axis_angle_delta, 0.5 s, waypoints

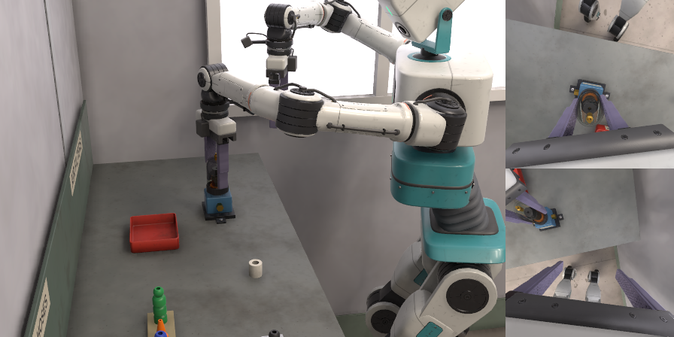R 439 -40 199, 0 0 -100, 0 -100 0, 128. L 560 159 91, 0 0 -100, -65 76 0, 51. Camera 176 1584 748, 19 -90 -39, -98 -20 -1

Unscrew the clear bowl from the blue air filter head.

right position: 0.0 0.0 0.0
left position: 0.0 0.0 0.3; rotation: 0.00 0.00 1.00 63.6; gripper: 4.2
